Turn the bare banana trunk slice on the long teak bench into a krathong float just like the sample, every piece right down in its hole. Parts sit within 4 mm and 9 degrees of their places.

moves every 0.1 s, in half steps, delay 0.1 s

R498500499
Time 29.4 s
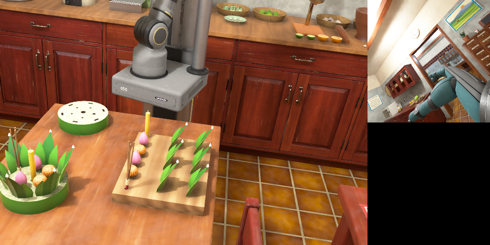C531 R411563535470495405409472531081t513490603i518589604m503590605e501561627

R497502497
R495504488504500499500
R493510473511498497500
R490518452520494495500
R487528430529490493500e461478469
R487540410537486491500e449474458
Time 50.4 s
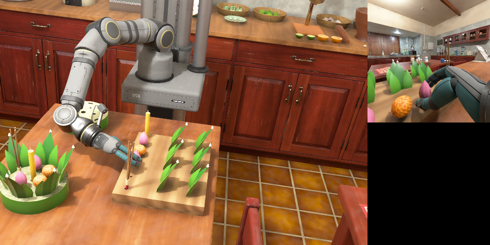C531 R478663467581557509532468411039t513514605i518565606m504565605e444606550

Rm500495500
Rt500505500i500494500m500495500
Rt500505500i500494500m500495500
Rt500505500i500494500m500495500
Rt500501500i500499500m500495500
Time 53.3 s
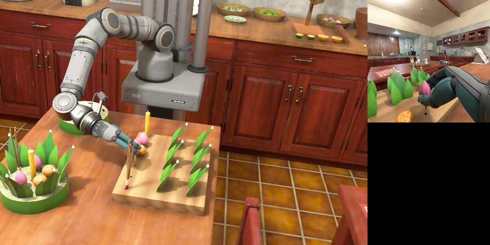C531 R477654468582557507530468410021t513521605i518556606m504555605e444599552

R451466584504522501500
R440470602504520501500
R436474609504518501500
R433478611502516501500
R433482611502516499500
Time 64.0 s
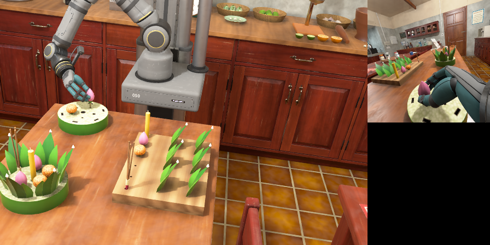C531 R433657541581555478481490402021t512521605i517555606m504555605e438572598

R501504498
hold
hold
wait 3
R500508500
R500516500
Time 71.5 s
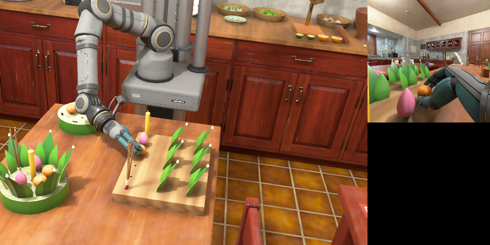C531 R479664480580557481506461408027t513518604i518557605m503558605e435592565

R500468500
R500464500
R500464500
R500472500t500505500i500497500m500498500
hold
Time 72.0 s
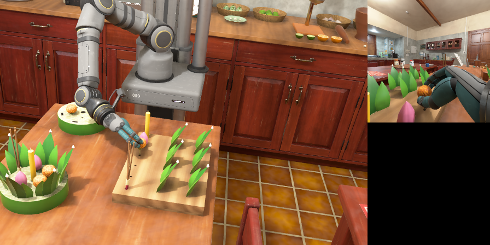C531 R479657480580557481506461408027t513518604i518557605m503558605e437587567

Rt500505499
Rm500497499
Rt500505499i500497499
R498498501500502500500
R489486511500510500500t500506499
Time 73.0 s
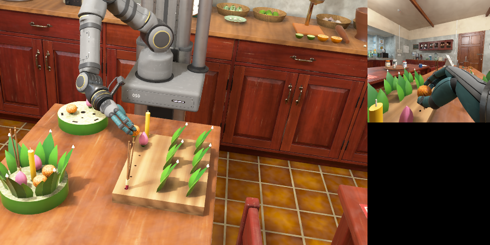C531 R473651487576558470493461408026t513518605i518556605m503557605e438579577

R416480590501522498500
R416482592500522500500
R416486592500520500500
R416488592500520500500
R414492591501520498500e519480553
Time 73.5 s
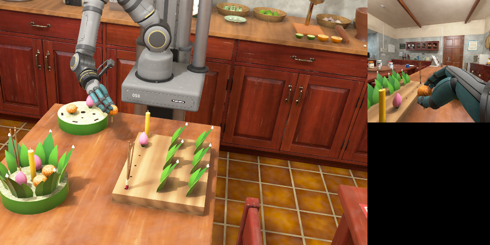C531 R455646506569558456476461411026t513518605i517556605m503557605e443568593

R413494593501520498500
R415496593500520500500
R415500593500522500500
R416506592502526501500
R419512586502530501500
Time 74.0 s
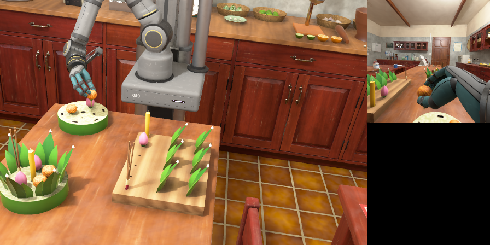C531 R436645526561558446462461416026t513518605i517556605m503557605e447565603

R436524570502530501500
R456536550500526500500
R476542527500518500500
R491542510
R498528501
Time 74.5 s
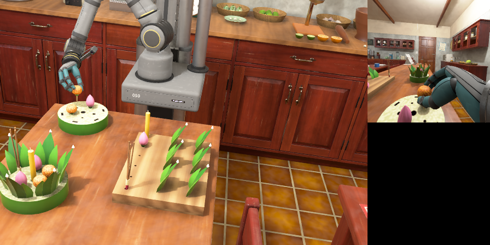C531 R423650539549558435447461425026t513518605i517556605m503557605e445567609

hold
hold
hold
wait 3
R501504498502500499500
R501508498505500497500
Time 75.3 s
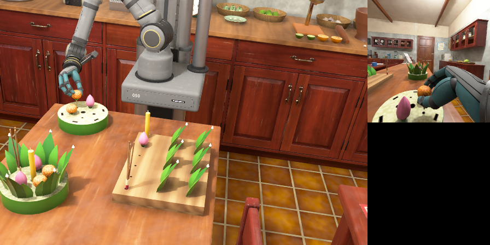C531 R423654540548558434446461426026t513518605i517556605m503557605e442569610

R501510498
R499512498
R499512498
R501514498
hold
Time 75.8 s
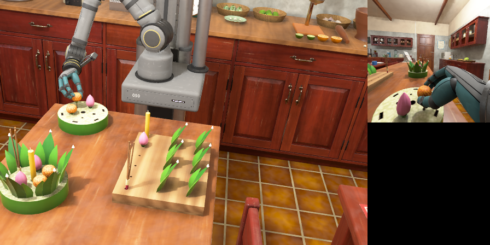C531 R423656540549559435445463425026t513518605i517556605m503557605e441570609

hold
hold
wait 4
R499508498
R499516498
R501524498
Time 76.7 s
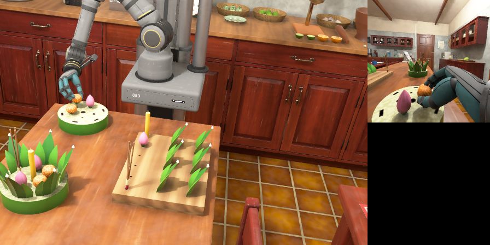C531 R423658540549559435445463425026t513518605i517556605m503557605e440571610

R500524500t500505499i500498500m500498500
R500516500t500502500i500499500m500499500
Rt500499500i500501500m500501500
R501502498t500498500m500501500
Rt500498500i500502500m500502500
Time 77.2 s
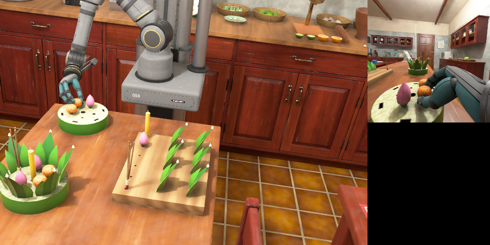C531 R423661540549559435445463425028t513517605i517557605m503559606e437574610

Rt500498500i500503500m500503500
Rt500496500i500506500m500506500
Rt500497500
Rt500499500
Ri500502500
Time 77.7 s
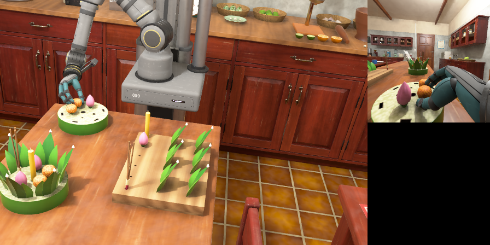C531 R423661540549559435445463425038t512514605i517564605m503565606e437574610

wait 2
R494482507
R491462510500498500500t500499500i500501500m500501500
R499440504502488501500
R516428486503478503500
R545432456505470503500e549456472
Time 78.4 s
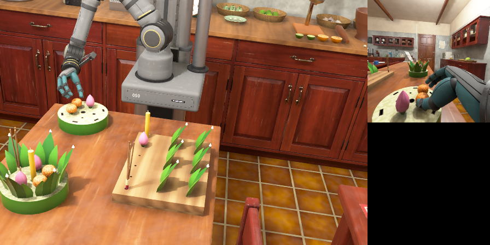C531 R423653540552560439450464422040t512513605i517565605m503566606e443569608

R572444432505466503500
R591462414505468503500
R599474408505470503500
R601484407503474505500
R601492407503474505500
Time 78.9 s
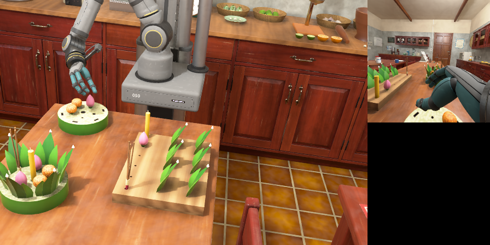C531 R441644524562564455470466411040t512513605i517565605m503566606e451562600

R601498407503476503500
R602502405503476503500
R601510407503476505500
R601516409501474504500
R595528413501472504500e460540442
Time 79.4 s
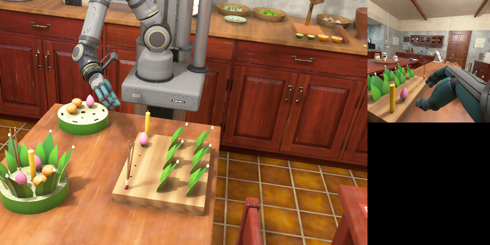C531 R463646504567567469489467406040t512513605i517565605m503566606e449564590

R587536422503470505500e459548437
R567542441502474507500
R545540462500478506500
R522528481
R508514494499494502500
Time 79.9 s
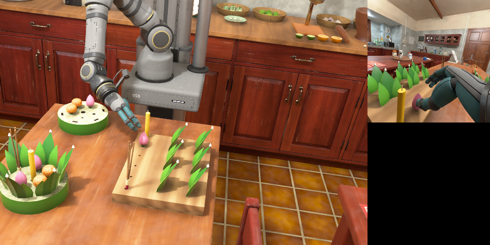C531 R477653493570569482507468405040t512513605i517565605m503566606e443572580

R501504498
hold
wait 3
R506516500
R511532497502500499500
R516542496
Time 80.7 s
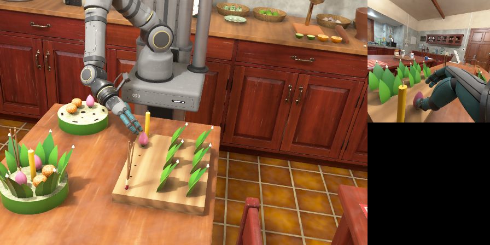C531 R478655493570570482508468406040t512513605i517565605m503566606e442574578

R516540494
R514532495
R511524497
R506514500
hold
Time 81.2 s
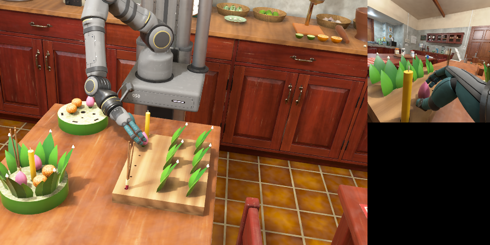C531 R481663492570569483508469405040t512513605i517565605m503566606e438580574

hold
Rt500504500i500497500m500496500
Rt500506500i500495500m500494500
Rm500494500
Rt500505500i500495500m500494500
Rt500505500i500495500m500494500
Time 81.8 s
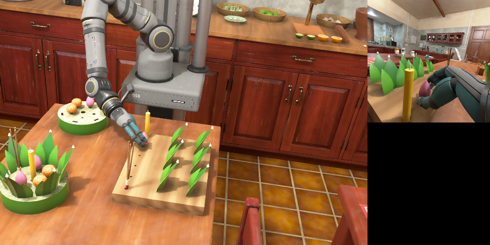C531 R481663492570569483508469405031t512518605i517561605m503561606e438581574

Rt500505500m500494500
Rt500505499i500495500m500494499
Rt500503499i500499500m500498499
Rt500506498i500497499
hold
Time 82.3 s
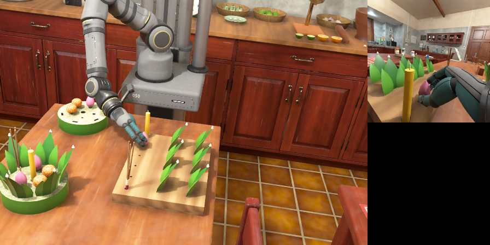C531 R481663492570569483508469405022t513521605i518557606m503555606e438581574

Rt501507499m501497499
R499492498i500497499
R499484498
R500474500
R500468500
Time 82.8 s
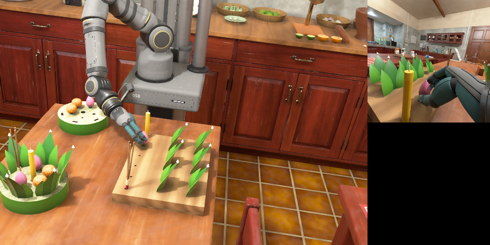C531 R481662492570570483508469405022t513522605i518557605m504555606e438580574

R500464500
R500464500
R500474500
hold
hold
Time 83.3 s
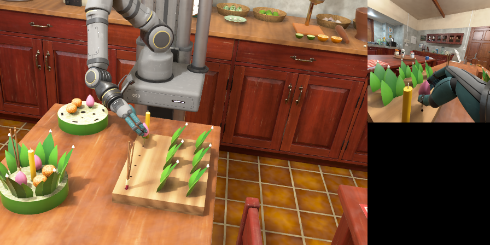C531 R481655492570570483508469405022t513522605i518557605m504555606e442575577

hold
R488484507498508499500
R473470518499516502500
R447460536499524502500
R427462549499526502500
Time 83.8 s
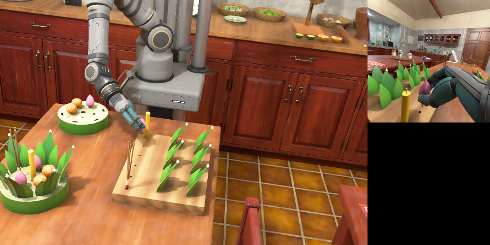C531 R478652494568570479503469405021t513522605i518557605m504555606e443572579

R410466559500526500500
R401472563500524500500
R398478566500522500500
R396482566499520502500
R395488567499520502500
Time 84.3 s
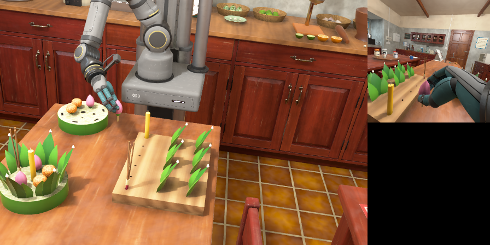C531 R458645506563570466485468406021t513522605i518557605m504555606e451563591

R396492566501522502500
R396500566502524501500
R401510563502526501500e489504532
R420526553500528500500
R443538537499526502500
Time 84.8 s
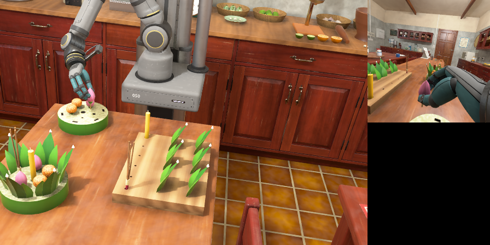C531 R434646521554571455467468411021t513522605i518557605m504555606e452562599

R470544521
R488540507502508501500
R496528501
hold
hold
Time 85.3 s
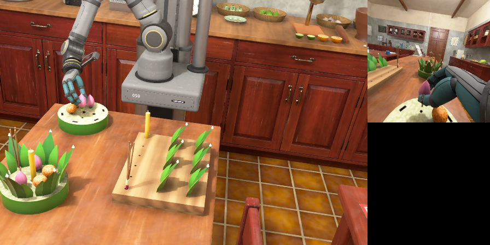C531 R430653524550571451461468414021t513522605i518557605m504555606e447565601

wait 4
R501506498502500501500
R501510498504500499500
R501512498
R500510500504500499500
R500508500
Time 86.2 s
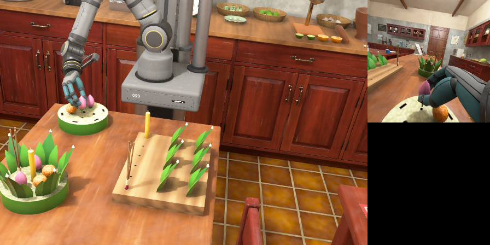C531 R430654524550572452461470413021t513522605i518557605m504555606e446566601

R501508498
R501508498
R501510498
hold
hold
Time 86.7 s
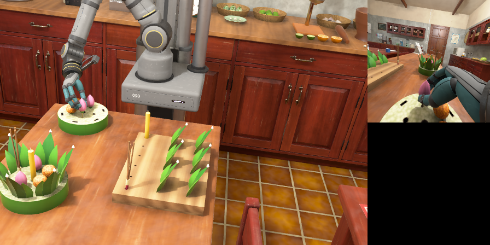C531 R430656524551572453461471413021t513522605i518557605m504555606e445567601

hold
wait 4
R500508500
R500516500
R500524500
R498524499t499505499i500498500m500498499
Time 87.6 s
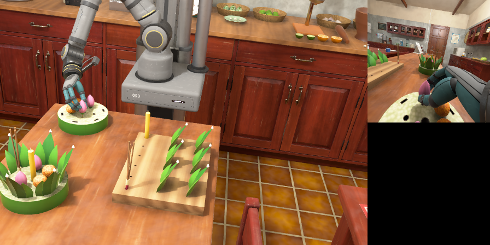C531 R430658524551572453461471413021t513522605i518557605m504555606e442569601

Rt500502500i500499500m500499500
R501508498t500499500i500501500m500501500
Rt500499500i500501500m500501500
Rt500498500i500502500m500502500
Rt500497500i500503500m500503500
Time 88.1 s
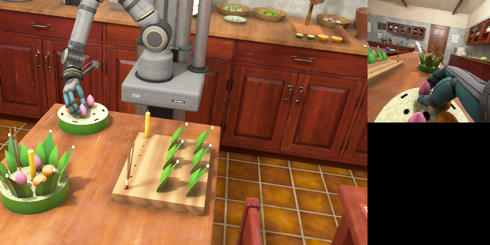C531 R430661524551572453461471413024t513520605i518558605m504556606e441570601

Rt500494500i500506500m500507500
Ri500504500
Rt500497500
hold
hold
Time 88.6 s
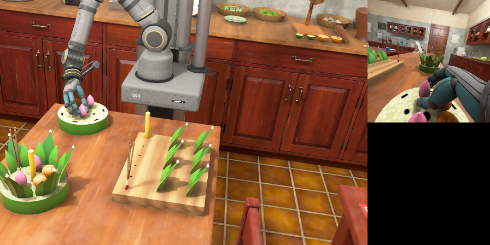C531 R430661524551572453461471413036t513515605i518563605m504564606e441570601

hold
R495480505
R492462508t500505499i500498500m500496499
R498442506502494492500t500504499i500499500m500498499
R516436496504488485500t500507499i500497500m500498499
R551444478506484479500t500502500i500497500m500497500
R586460463506482477500t500502500i500498500m500499500
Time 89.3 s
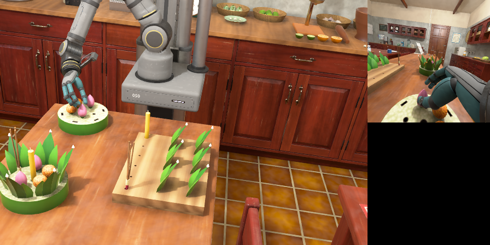C531 R431651525556570456463474411028t513520604i518561605m504561605e448564599

R610476451506482477500t500499500i500499500
R620486445506484479500t500501500i500499500
R623496443508484479500t500504500i500497500m500499500e509496475
R622502445507484481500t500500501i500499500m500500501e498502475
R615508450509484482500t500504499i500497499m500498500e487510472
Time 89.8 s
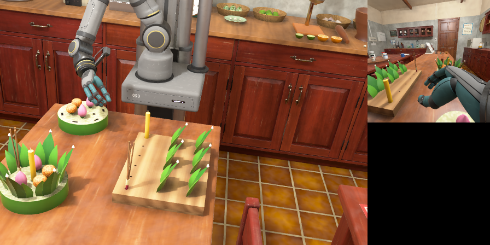C531 R456647514571562468471484406024t513522604i518558605m504560605e452562594

R605512453509486482500t500498500i500501500m500499500
R586514463509488482500
R563514473506488485500
R535510486
R516506494501496496500
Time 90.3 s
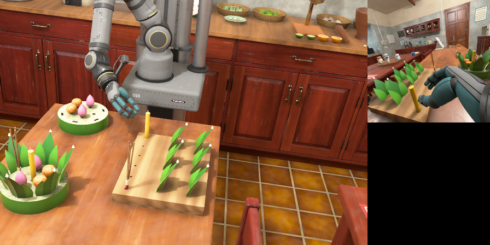C531 R475649506582554479479493402025t513521604i518558605m504559605e448566587

hold
hold
hold
R511508497
R524516494
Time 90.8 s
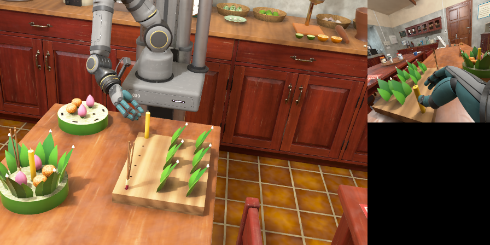C531 R477650506582553480480493402025t513521604i518558605m504559605e447566587

R534522490
R531520492
R520514493
hold
R502502499
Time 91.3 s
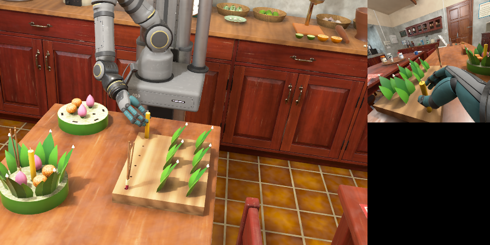C531 R483654504582553480480493402025t513521604i518558605m504559605e445569584

Rt500502500i500498500m500498500
Rt500504500i500496500m500495500
Rt500504500i500496500
Rt500504500i500496500m500495500
Rt500503500i500496500m500495500
Rt500503500i500496500m500495500
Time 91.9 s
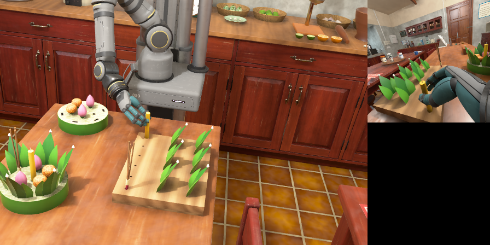C531 R483654504582553480480493402017t513525604i518554605m504554605e445569584

Rt500503500i500495500m500496500
Rt500504500i500496500
Rt500501500i500499500m500499500
Rt500503499i500499499m500499499
R500498500
